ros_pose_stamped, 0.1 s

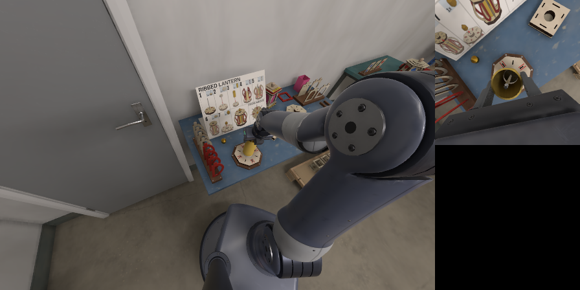R 445 164 154, 31 13 -94, 40 -92 0, 57. Base. Camera 7 179 716, 52 19 -83, 35 -94 0
pose: {position: {x: 0.4450, y: 0.1645, z: 0.1544}, orientation: {x: -0.965, y: -0.199, z: -0.167, w: 0.034}}
gripper: {position: 0.0569}
base: {forward: 0.0000, left: 0.0000, turn_left: 0.000}

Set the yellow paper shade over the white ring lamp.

pose: {position: {x: 0.4451, y: 0.1630, z: 0.1500}, orientation: {x: -0.965, y: -0.198, z: -0.167, w: 0.034}}
gripper: {position: 0.0547}
